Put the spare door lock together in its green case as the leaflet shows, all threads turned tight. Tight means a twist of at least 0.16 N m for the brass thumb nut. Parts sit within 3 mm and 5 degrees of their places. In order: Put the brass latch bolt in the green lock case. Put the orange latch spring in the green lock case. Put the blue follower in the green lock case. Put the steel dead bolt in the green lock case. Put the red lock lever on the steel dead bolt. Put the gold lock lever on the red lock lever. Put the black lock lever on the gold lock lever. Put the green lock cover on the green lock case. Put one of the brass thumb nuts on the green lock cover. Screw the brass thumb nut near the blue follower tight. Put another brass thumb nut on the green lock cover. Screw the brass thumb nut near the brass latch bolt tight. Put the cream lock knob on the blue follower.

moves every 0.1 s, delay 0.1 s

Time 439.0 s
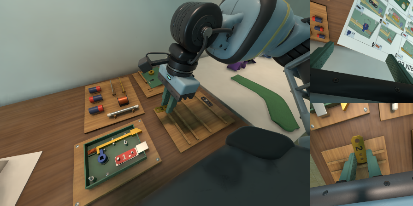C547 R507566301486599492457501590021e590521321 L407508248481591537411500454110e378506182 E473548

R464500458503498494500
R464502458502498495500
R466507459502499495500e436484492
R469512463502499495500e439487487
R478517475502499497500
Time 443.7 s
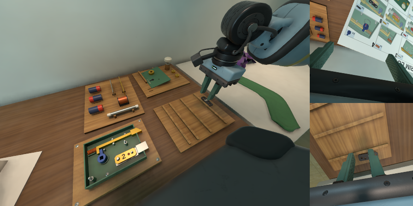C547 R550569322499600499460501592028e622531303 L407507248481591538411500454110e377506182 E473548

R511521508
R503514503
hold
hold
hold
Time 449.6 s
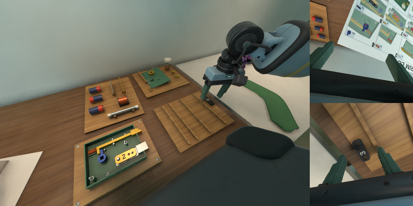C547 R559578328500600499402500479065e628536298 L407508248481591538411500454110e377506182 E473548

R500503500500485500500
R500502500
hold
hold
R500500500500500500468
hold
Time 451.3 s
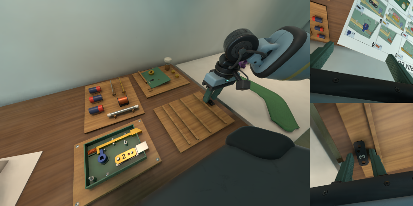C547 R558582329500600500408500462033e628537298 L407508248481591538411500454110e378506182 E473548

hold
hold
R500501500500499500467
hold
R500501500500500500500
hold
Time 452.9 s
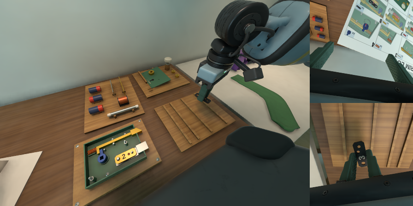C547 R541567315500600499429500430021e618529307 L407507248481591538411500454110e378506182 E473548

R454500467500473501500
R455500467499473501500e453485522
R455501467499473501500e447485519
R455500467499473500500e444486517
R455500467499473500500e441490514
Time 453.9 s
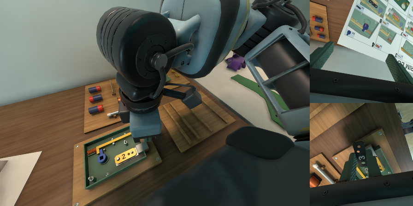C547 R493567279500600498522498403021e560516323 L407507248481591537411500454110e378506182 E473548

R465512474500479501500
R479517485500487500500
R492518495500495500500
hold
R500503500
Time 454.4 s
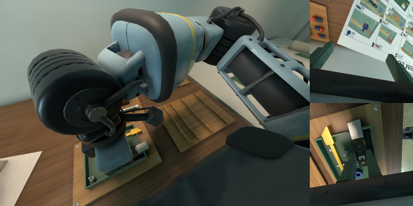C547 R481575270500600499547499412021e539520320 L407507248481591537411500454110e378506182 E473548

R500500500
hold
hold
R500502500500501500500
R499503500501501500500
R499504500
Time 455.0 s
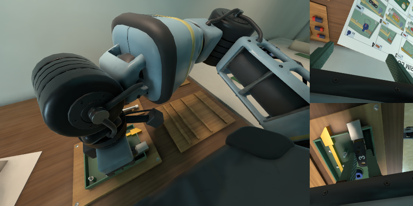C547 R480575270500600499546499411021e539520320 L407507248481591538411500454110e378506182 E473548

R500505500
R500505500
R500503500
hold
hold
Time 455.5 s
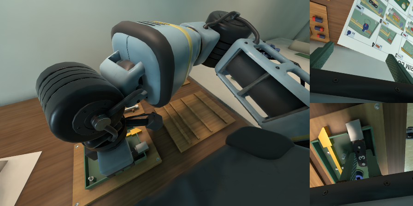C547 R480577269500600500546499411021e538521320 L407507248481591538411500454110e378506182 E473548

R500501500500500500510
R500500500500500500507
hold
R500494500
R500487501500501500500e503489498
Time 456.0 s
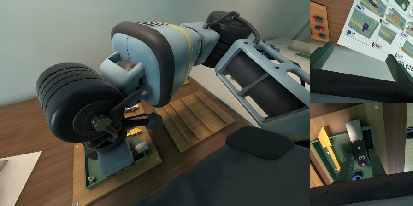C547 R480577269500600500546499411031e538521320 L407507248481591538411500454110e378506182 E473548

R501480508500507500500
R503477517500514500500
R504481529501525499500
R506488540501534499500
R507494546501538499500e528494504
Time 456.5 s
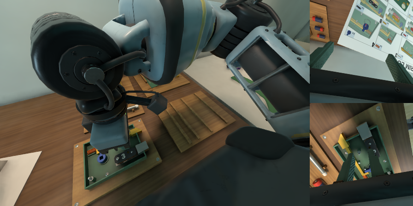C547 R481567279501600500520500402028e544515320 L407507248481591538411500454110e378506182 E473548

R507498548502539499500e525495503
R506499547502539499500e520497502
R506500547502540499500e516498501
R506500547503540499500e515499501
R507500547503539499500e512498500
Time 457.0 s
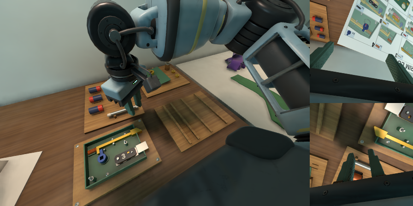C547 R484567304504600501449503414028e556514322 L407507248481591538411500454110e378506182 E473548

R507500547504539500500
R506500547504539500500
R506500546504539500500
R506500546504539500500
R506500547504539500500e497497499
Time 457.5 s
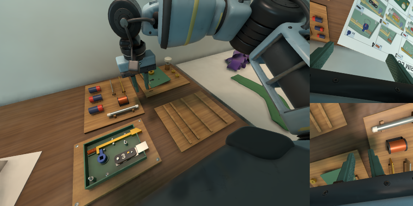C547 R487566329507600504405507471028e561514323 L407507248481591538411500454110e378506182 E473548

R506500546504539500500
R506499546505539500500
R507500546505538500500
R506501547505538501500
R506502547505539501500
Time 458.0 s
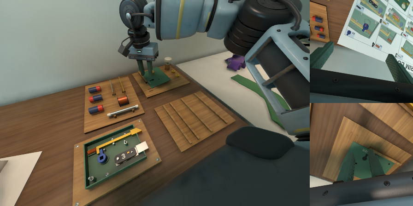C547 R491567355510599505409507542028e557514322 L407507248481591538411500454110e378506182 E473548

R506506545505538501500
R505510543506536501500
R504515533505527500500
R502518520503517500500
R501513509502508500500
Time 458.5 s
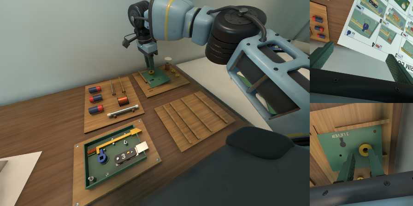C547 R493572376513599506450501587028e546520322 L407507248481591538411500454110e378506182 E473548

R500505503
hold
hold
R500500500500499500515
R500500500
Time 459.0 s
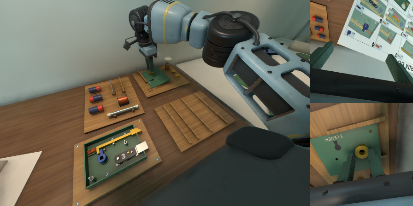C547 R493574377513599507454500589028e544522322 L407507248481591538411500454110e378506182 E473548

hold
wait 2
R500504501
R501508502
R501511502
R502512501499500501500
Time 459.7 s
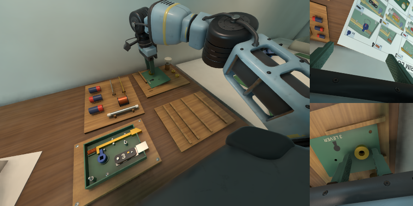C547 R493575377513599507453500588043e544523323 L407507248481591538411500454110e378506182 E473548

R502510501
R501507501
R500504501
R500502500
hold
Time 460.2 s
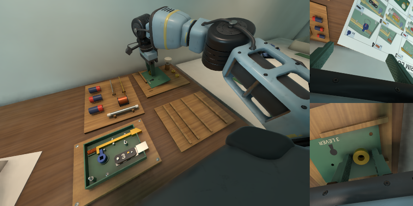C547 R494580378512599506453500588043e545525323 L407507248481591538411500454110e378506182 E473548

hold
R500500500500500500460
R500500500500500500460
R500500500500500500461
hold
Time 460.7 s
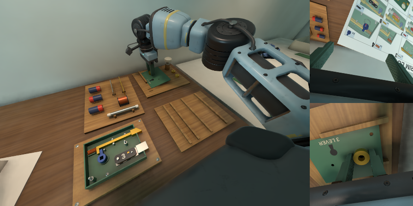C547 R494580378512599506453500588032e545525323 L407507248481591538411500454110e378506182 E473548

hold
R500495500
R500488500
R500476500
R500466499
R499458495500498499500
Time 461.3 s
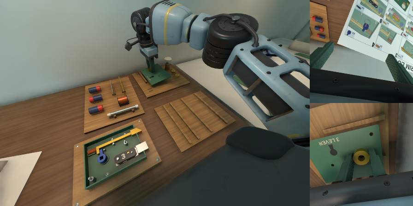C547 R494573378512599506453500588031e545523323 L407507248481591538411500454110e378506182 E473548

R497455489499495499500e496475491
R493465474498489500500e510475495 Le500501501
R489480459497484500500
R487493450497480500500
R486495448497479501500
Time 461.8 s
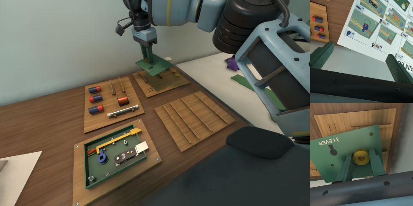C547 R491557365511599506438502578031e548512320 L407507248481591537411500454110e377506182 E473548

R486499448496479501500
R485500448496479500500
R485500448496479500500
R485500447497479501500e501495498
R486500447497479501500e498494497
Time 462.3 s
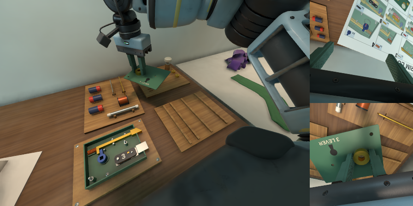C547 R483556337508600504413505548031e554508320 L407507248481591538411500454110e378506182 E473548

R486500447497479501500e494495497
R485500448497478501500e490496497
R485500448497479501500e487496496
R486500448497479501500e483496495
R485499448498479501500
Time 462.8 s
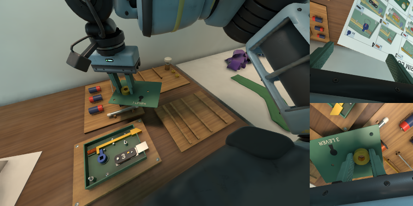C547 R476556309505600502401504511031e551505318 L407507248481591537411500454110e378506182 E473548

R485499449498479501500
R486501448498479501500
R486504449498479501500
R486508450498479502500
R487517456499482501500e474504492
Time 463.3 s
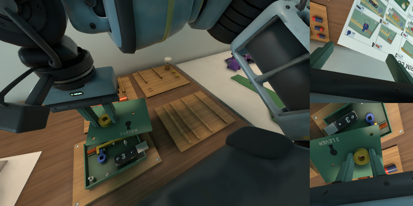C547 R469557281502600500404502472031e539505314 L407507248481591538411500454110e378506182 E473548

R490526464499486501500e476507493
R494528476499490501500e482510496
R497524489
R499515497500499500500
hold
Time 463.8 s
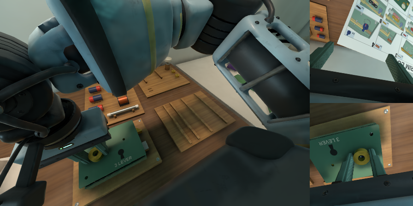C547 R465570267500600499411499454031e529509312 L407507248481591537411500454110e378506182 E473548

hold
hold
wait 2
R500500501
R500501502
R500503502499500499500
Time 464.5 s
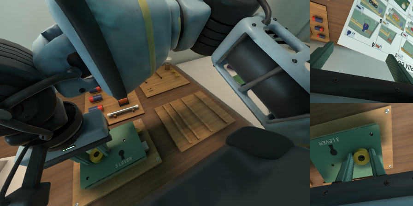C547 R465571268500600499411500454031e528510312 L407507248481591538411500454110e378506182 E473548

R500504501
R500505500
R500505500
R500505500
R500504500
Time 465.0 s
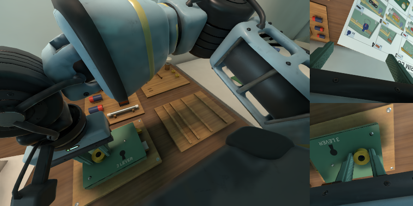C547 R465573268501600498411500454031e528511313 L407507248481591538411500454110e378506182 E473548

R500503500
R500502500
hold
hold
R500500500500500500511
hold
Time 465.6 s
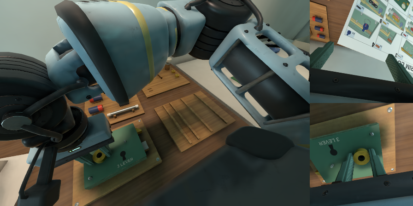C547 R465574268501600498411500454031e528512313 L407507248481591538411500454110e378506182 E473548

hold
hold
R500498500
R500492500
R502485504
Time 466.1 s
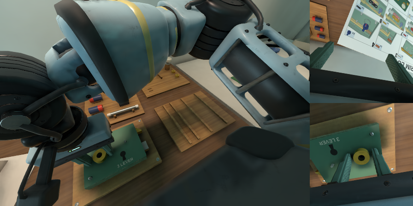C547 R465574268501600498411500454042e528512313 L407507248481591538411500454110e378506182 E473548

R509481514500499500500
R516482526500498500500
R524488537500497500500e536498513
R528494544501497500500e542502515
R529497547501497500500e545507515
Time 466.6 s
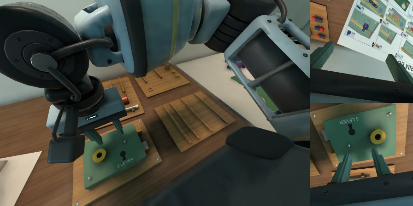C547 R473566281500600498413500451042e538510317 L407507248481591538411500454110e378506182 E473548

R530500547500497500500e543509512
R530501547500497500500
R530500547501497500500
R530500547501497499500
R529499547500497499500
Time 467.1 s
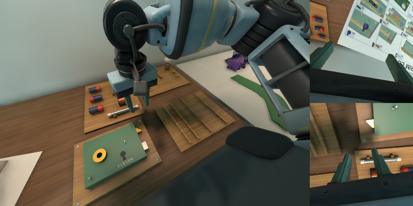C547 R488566306500600499416499446042e562515323 L407508248481591538411500454110e377506182 E473548

R529499547500497500500e533508500
R530500547501497500500e531506498
R530500547501497500500e527505497
R530500546500497500500
R529499546500496500500
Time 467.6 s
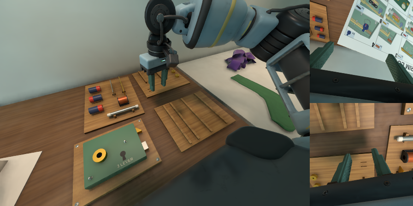C547 R504566332500600499419499441042e579520323 L407507248481591538411500454110e377506182 E473548

R529500547501496500500
R529500547501497500500
R530501547501497500500
R529503546501497500500e506503499
R528509544501497500500e503503500
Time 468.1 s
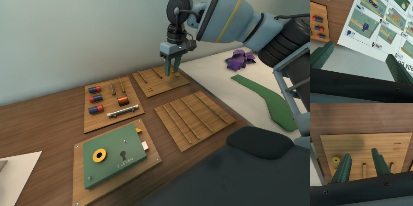C547 R519566357499600500423499436042e587524322 L407507248481591538411500454110e378506182 E473548

R525517540501497500500
R520524532
R511524519500499500500
R505520508
R501510502
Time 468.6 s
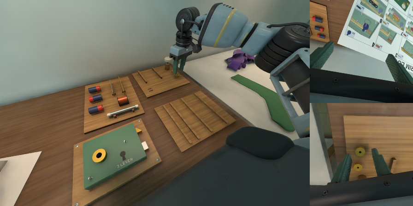C547 R529576373499600500425499433042e588528323 L407507248481591538411500454110e378506182 E473548

R500503500
hold
hold
R500503501500500500491
R499506502
R499508501500501499500
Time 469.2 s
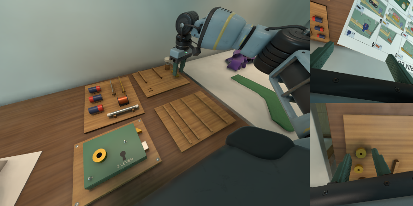C547 R530578374499600500425500433038e588529323 L407507248481591538411500454110e378506182 E473548

R499507501
R500506500
R500505500
hold
R500501500
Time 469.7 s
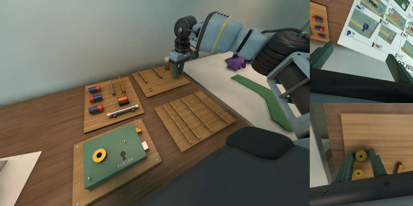C547 R529581374500600500425500434033e587531323 L407507248481591538411500454110e378506182 E473548

hold
hold
R500500500500500500467
hold
hold
hold
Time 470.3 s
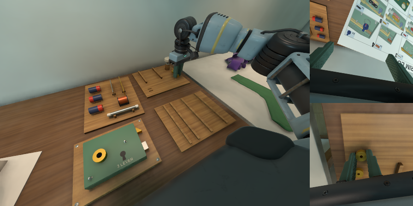C547 R529582374500600500425500434021e587531323 L407507248481591538411500454110e378506182 E473548

R500496500
R500490500
R499480497501499500500
R496471492500498500500
R490469482500495500500
